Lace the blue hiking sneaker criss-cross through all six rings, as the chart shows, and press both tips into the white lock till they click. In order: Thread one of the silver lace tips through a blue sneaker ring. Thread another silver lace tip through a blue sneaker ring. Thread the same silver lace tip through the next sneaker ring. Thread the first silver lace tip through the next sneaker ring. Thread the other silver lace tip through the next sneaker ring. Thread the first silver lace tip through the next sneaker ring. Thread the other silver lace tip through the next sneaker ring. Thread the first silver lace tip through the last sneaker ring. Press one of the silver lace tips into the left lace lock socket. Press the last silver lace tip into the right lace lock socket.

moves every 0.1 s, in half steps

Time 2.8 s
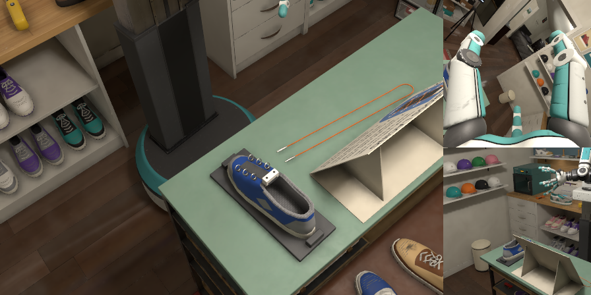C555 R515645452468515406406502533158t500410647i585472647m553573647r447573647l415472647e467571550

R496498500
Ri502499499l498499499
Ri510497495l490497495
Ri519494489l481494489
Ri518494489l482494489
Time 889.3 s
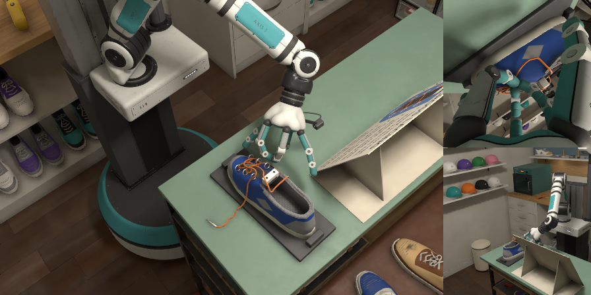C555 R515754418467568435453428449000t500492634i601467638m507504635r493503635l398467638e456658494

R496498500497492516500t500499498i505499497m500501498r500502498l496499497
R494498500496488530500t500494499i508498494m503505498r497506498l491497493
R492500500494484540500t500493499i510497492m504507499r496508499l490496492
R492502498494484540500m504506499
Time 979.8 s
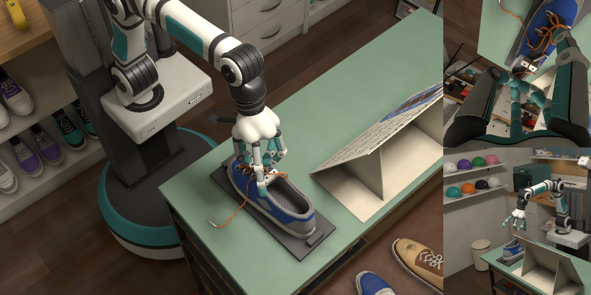C555 R509730400515594468596494527000t500494635i589471645m504504636r493504634l411471645e431679494

hold
hold
hold
hold
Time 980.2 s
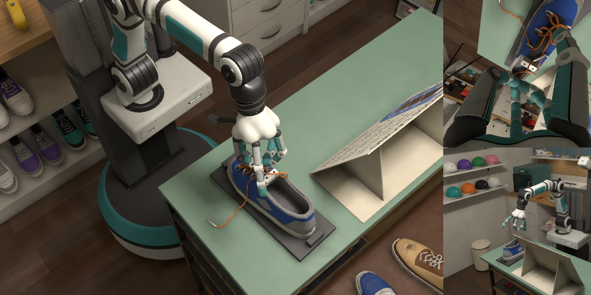C555 R509730400515594468596494527000t500494635i589471645m504504636r493504634l411471645e431679494

hold
hold
hold
hold
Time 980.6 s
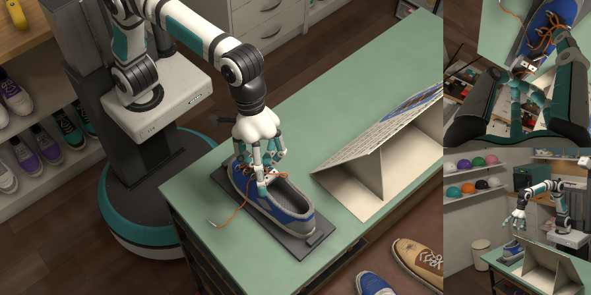C555 R509730400515594468596494527000t500494635i589471645m504504636r493504634l411471645e431679494

hold
hold
hold
hold
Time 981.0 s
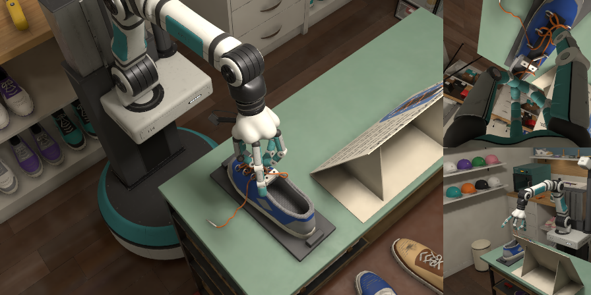C555 R509730400515594468596494527000t500494635i589471645m504504636r493504634l411471645e431679494

hold
hold
hold
hold
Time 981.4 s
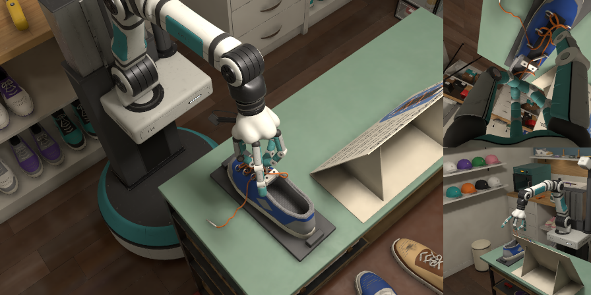C555 R509730400515594468596494527000t500494635i589471645m504504636r493504634l411471645e431679494

hold
hold
hold
hold
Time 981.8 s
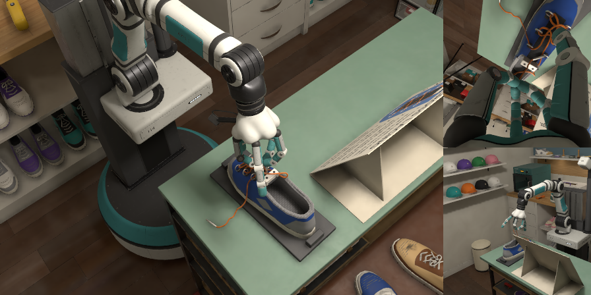C555 R509730400515594468596494527000t500494635i589471645m504504636r493504634l411471645e431679494

hold
hold
hold
hold
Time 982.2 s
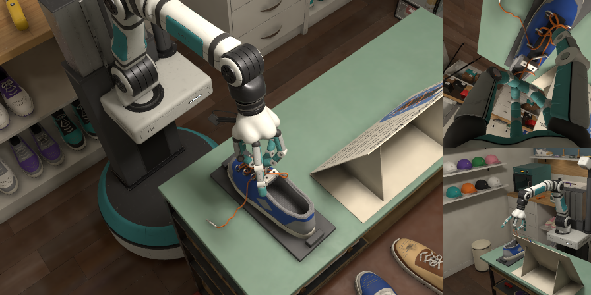C555 R509730400515594468596494527000t500494635i589471645m504504636r493504634l411471645e431679494

hold
hold
hold
hold
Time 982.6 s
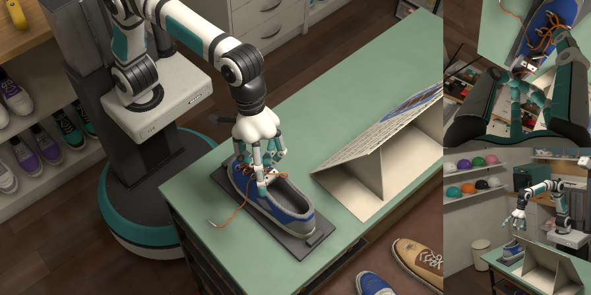C555 R509730400515594468596494527000t500494635i589471645m504504636r493504634l411471645e431679494

hold
hold
hold
hold
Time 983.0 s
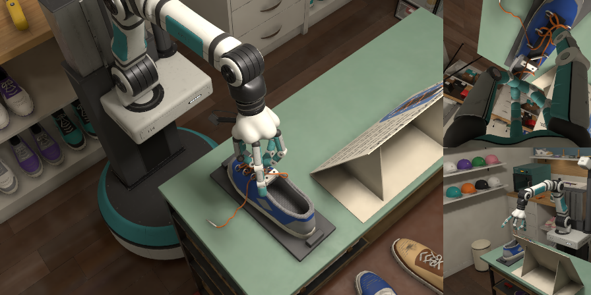C555 R509730400515594468596494527000t500494635i589471645m504504636r493504634l411471645e431679494

hold
hold
hold
hold
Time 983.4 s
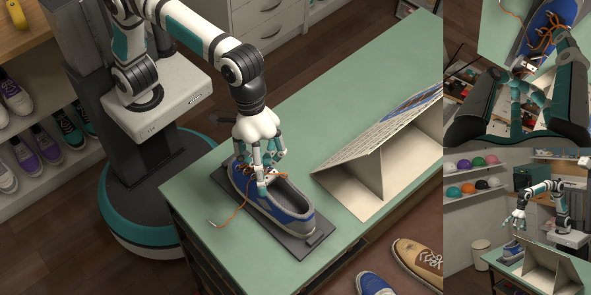C555 R509730400515594468596494527000t500494635i589471645m504504636r493504634l411471645e431679494

hold
hold
hold
hold
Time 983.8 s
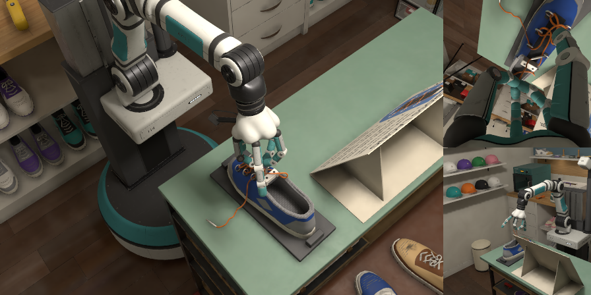C555 R509730400515594468596494527000t500494635i589471645m504504636r493504634l411471645e431679494

hold
hold
hold
hold
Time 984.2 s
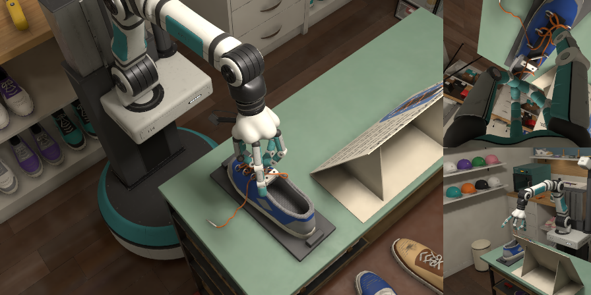C555 R509730400515594468596494527000t500494635i589471645m504504636r493504634l411471645e431679494

hold
hold
hold
hold
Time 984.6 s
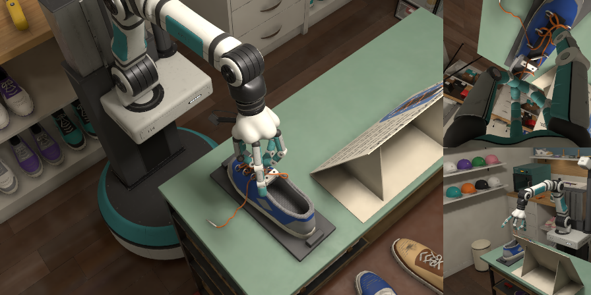C555 R509730400515594468596494527000t500494635i589471645m504504636r493504634l411471645e431679494

hold
hold
hold
hold
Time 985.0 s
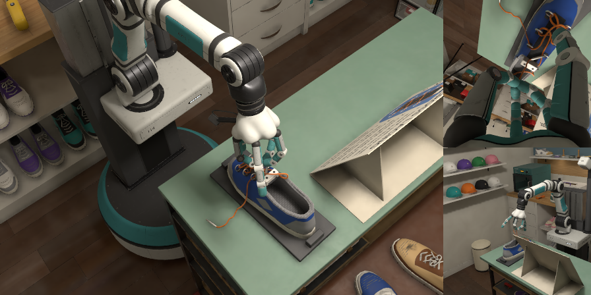C555 R509730400515594468596494527000t500494635i589471645m504504636r493504634l411471645e431679494

hold
R498498502
R498498504
R498496506
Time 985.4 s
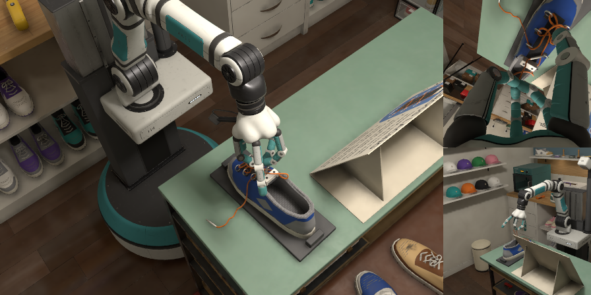C555 R510730400515594468596494527000t500494635i589471645m504504636r493504634l411471645e431679494

R500496506
R500496506
R500496508
R498496508
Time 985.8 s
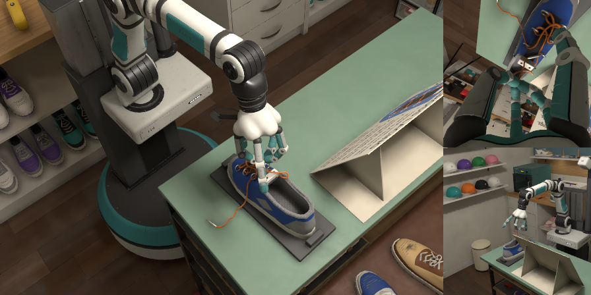C555 R510729402515594468596495527000t500494635i589471645m504504636r493504634l411471645e430678495

R498496508
R500496508
R501496510
R501496510
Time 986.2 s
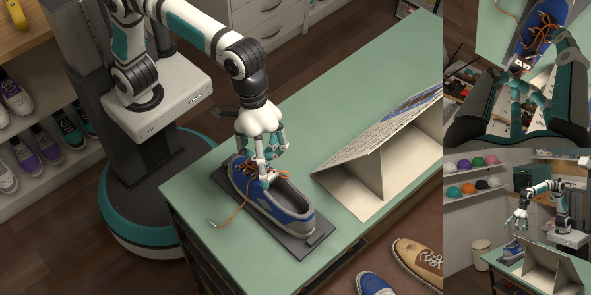C555 R511729404515593468596494527000t500494635i589471645m504504636r493504634l411471645e430678496

R500496508
R500498506
R498498506
R498496506
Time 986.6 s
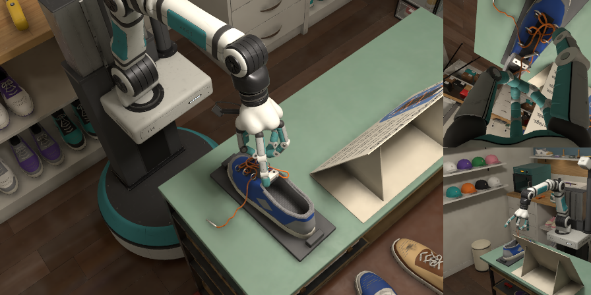C555 R511729405515593468596494527000t500494635i589471645m504504636r493504634l411471645e430678496

R498496504
hold
hold
hold
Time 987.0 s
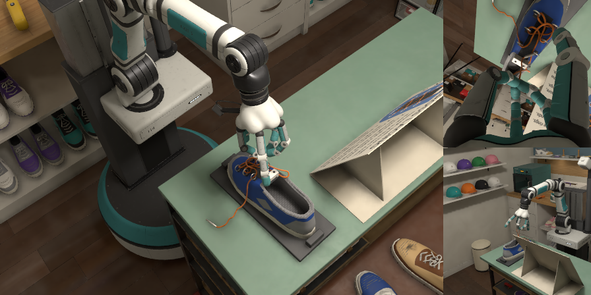C555 R512728405515594468596494527000t500494635i589471645m504504636r493504634l411471645e430678497

hold
R496498502
hold
hold
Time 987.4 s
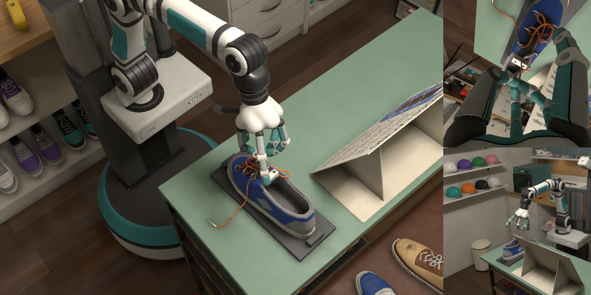C555 R512728406515594468596494527000t500494635i589471645m504504636r493504634l411471645e430678497

hold
hold
hold
hold
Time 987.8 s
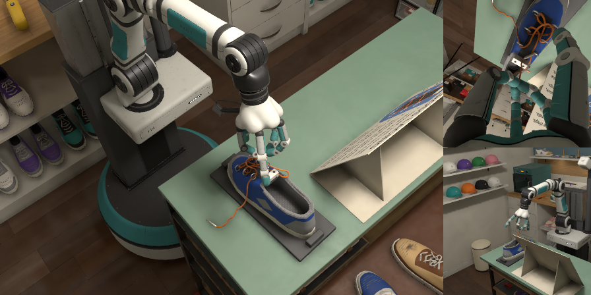C555 R512729406515594468596494527000t500494635i589471645m504504636r493504634l411471645e430678497

hold
hold
hold
hold
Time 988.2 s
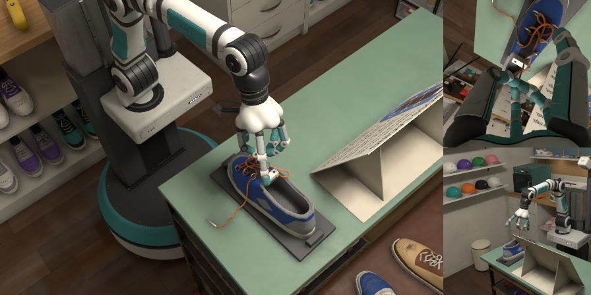C555 R512729406515594468596494527000t500494635i589471645m504504636r493504634l411471645e430678497

hold
hold
hold
hold
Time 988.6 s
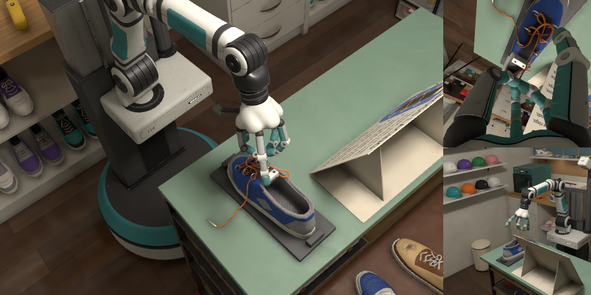C555 R512729406515594468596494527000t500494635i589471645m504504636r493504634l411471645e430678497

hold
hold
hold
hold
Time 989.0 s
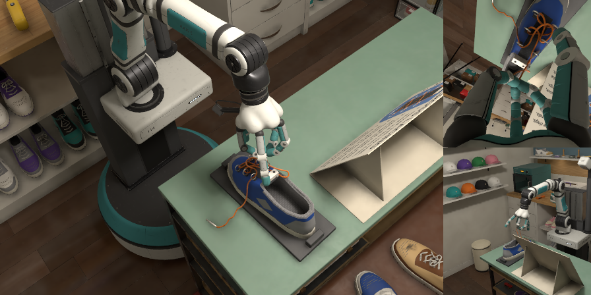C555 R512729406515594468596494527000t500494635i589471645m504504636r493504634l411471645e430678497

hold
hold
hold
hold
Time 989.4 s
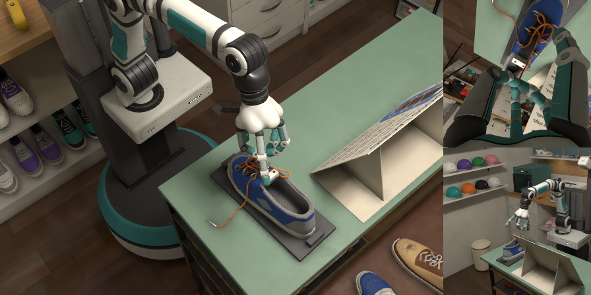C555 R512729406515594468596494527000t500494635i589471645m504504636r493504634l411471645e430678497

hold
hold
hold
hold
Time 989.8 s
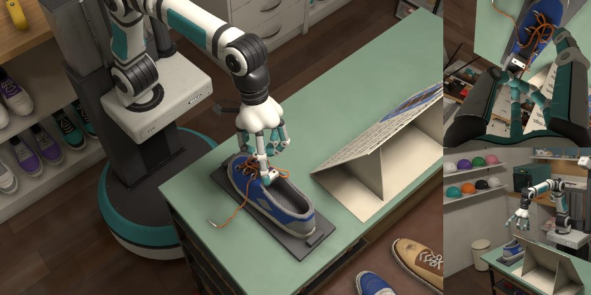C555 R512729406515594468596494527000t500494635i589471645m504504636r493504634l411471645e430678497

hold
hold
hold
hold
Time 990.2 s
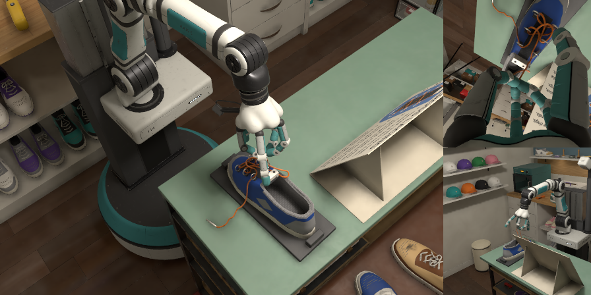C555 R512729406515594468596494527000t500494635i589471645m504504636r493504634l411471645e430678497

hold
hold
hold
hold
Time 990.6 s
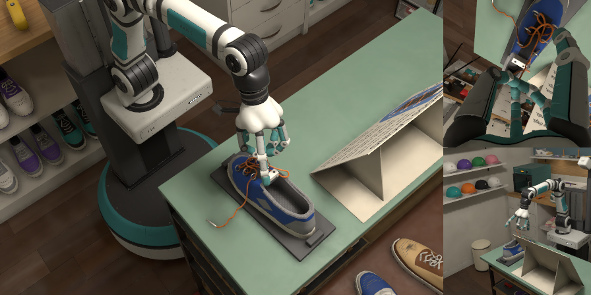C555 R512729406515594468596494527000t500494635i589471645m504504636r493504634l411471645e430678497

hold
hold
hold
hold
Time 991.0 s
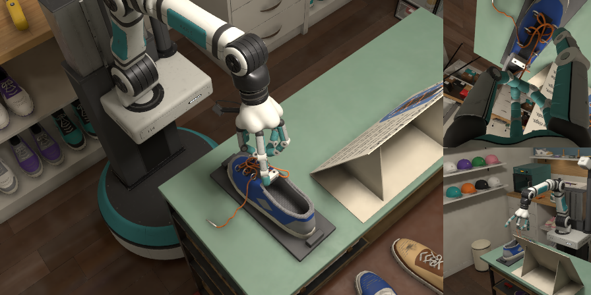C555 R512729406515594468596494527000t500494635i589471645m504504636r493504634l411471645e430678497

hold
hold
hold
hold
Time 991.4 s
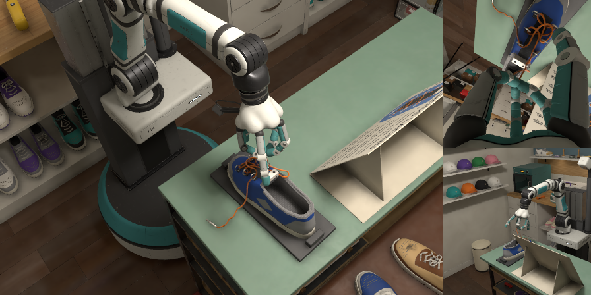C555 R512729406515594468596494527000t500494635i589471645m504504636r493504634l411471645e430678497

hold
hold
hold
hold
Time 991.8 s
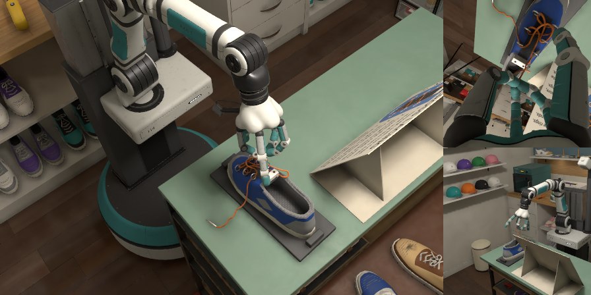C555 R512729406515594468596494527000t500494635i589471645m504504636r493504634l411471645e430678497

hold
hold
hold
hold
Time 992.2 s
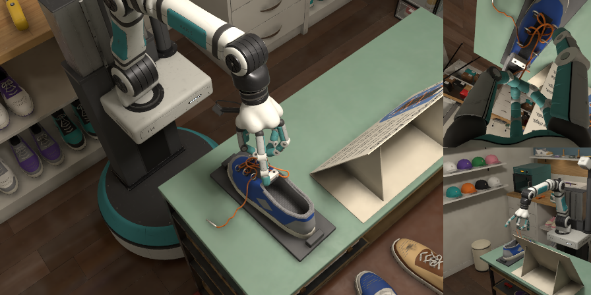C555 R512729406515594468596494527000t500494635i589471645m504504636r493504634l411471645e430678497

hold
hold
hold
hold
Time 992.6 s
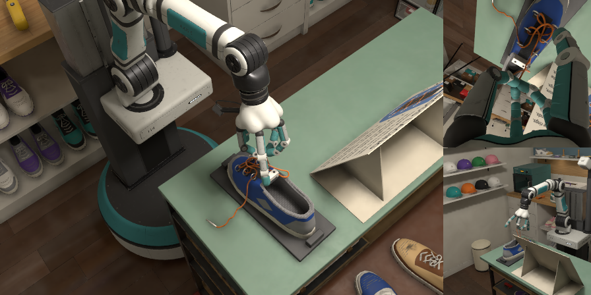C555 R512729406515594468596494527000t500494635i589471645m504504636r493504634l411471645e430678497

hold
hold
hold
hold
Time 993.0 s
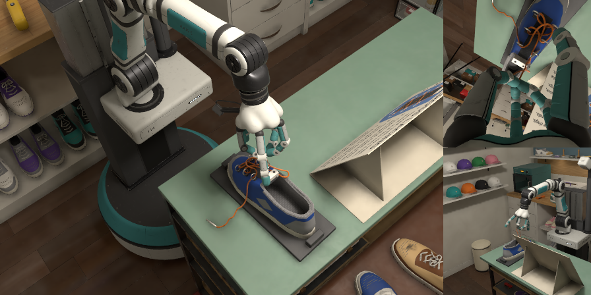C555 R512729406515594468596494527000t500494635i589471645m504504636r493504634l411471645e430678497

hold
hold
hold
hold
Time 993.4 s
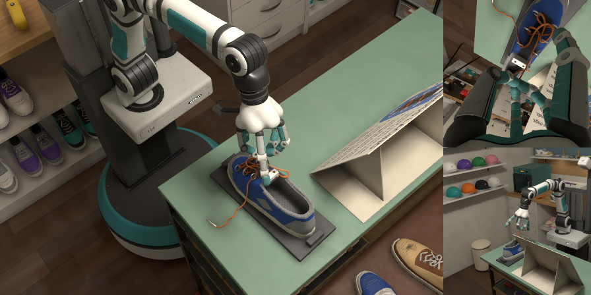C555 R512729406515594468596494527000t500494635i589471645m504504636r493504634l411471645e430678497

hold
hold
hold
hold
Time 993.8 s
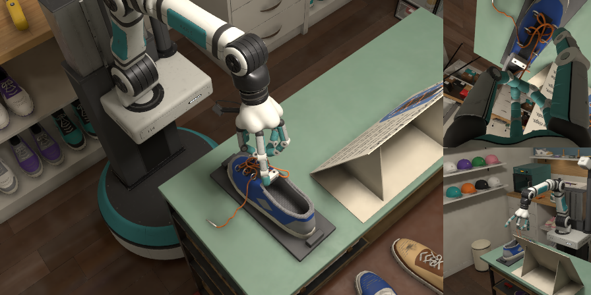C555 R512729406515594468596494527000t500494635i589471645m504504636r493504634l411471645e430678497

R496498500498504498500
R496500500498510494500
R496502500495516490500
R494502498493520486500
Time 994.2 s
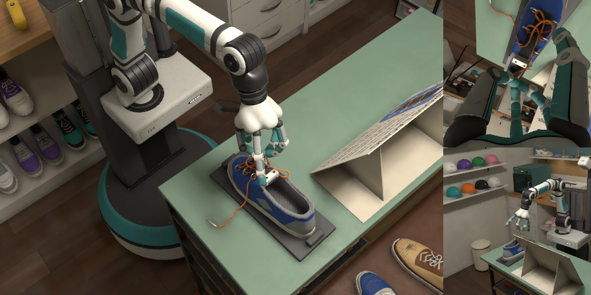C555 R511729405516592464598490518000t500494635i589471645m504504636r493504634l411471645e428677498

R494502500493522484500
R494502500493522484500
R496502500493516486500
R498502500495510490500
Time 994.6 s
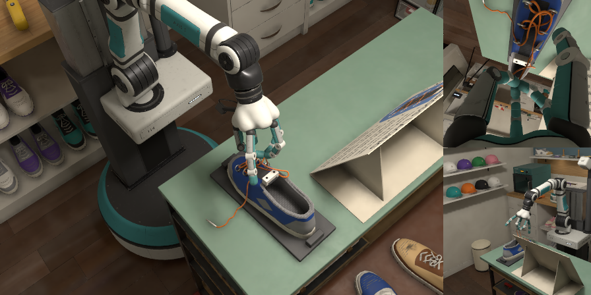C555 R511730405520588457598480505000t500494635i589471645m504504636r493504634l411471645e425676502

R498500500498506496500
hold
R496498500
hold
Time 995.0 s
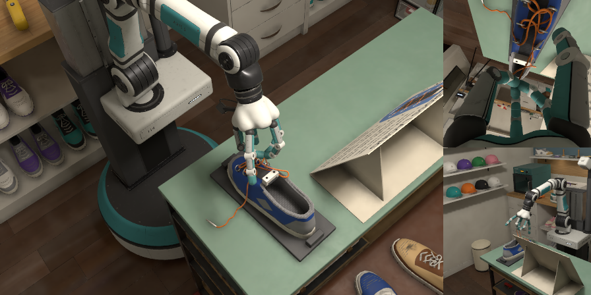C555 R511730405520587456598479504000t500494635i589471645m504504636r493504634l411471645e424676502

hold
hold
hold
hold
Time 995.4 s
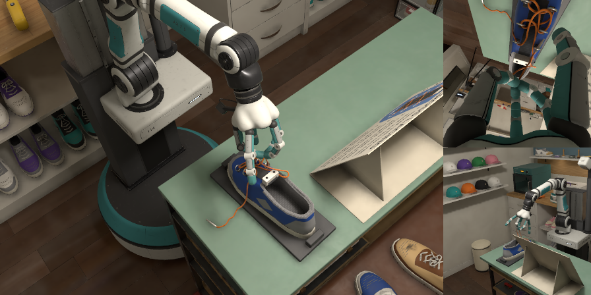C555 R511730405520588456598479504000t500494635i589471645m504504636r493504634l411471645e424676502

hold
hold
hold
hold
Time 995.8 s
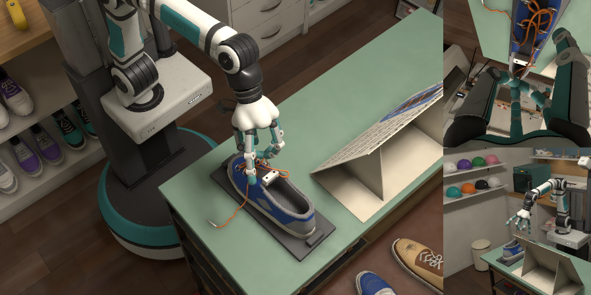C555 R511730405520588456598479504000t500494635i589471645m504504636r493504634l411471645e424676502

R498498500500502498500
R496500498500504496500
R494500496498506494500
R494500492496508492500
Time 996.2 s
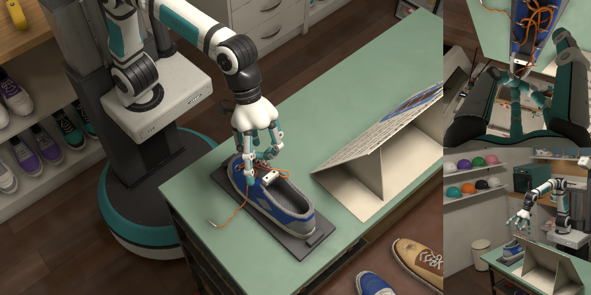C555 R511730404521586454597476500000t500494635i589471645m504504636r493505634l411471645e424676503

R494500492498510492500
R494502494498510492500
R494502494495508490500
R494502492495508490500
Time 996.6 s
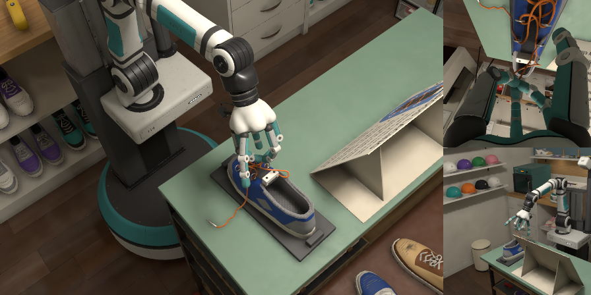C555 R510731403524584450595470494000t500494635i589471645m504504636r493505634l411471645e422676504

R494502492498508492500
R494502492498506492500
R494502492496500494500
R494504494496496496500
